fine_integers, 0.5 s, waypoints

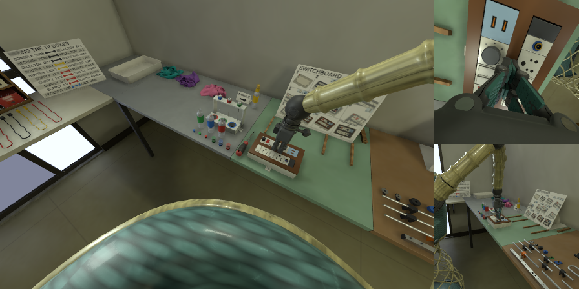R 608 -118 62, 0 -1 -100, -97 24 -1, 0. Base. Camera 123 23 601, 60 20 -77, 31 -95 0
60820,-11753,6235,19302,-24768,126,0,0,0,0

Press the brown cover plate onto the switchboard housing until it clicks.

60795,-11673,8146,19307,-24755,140,46,-1,8,-3
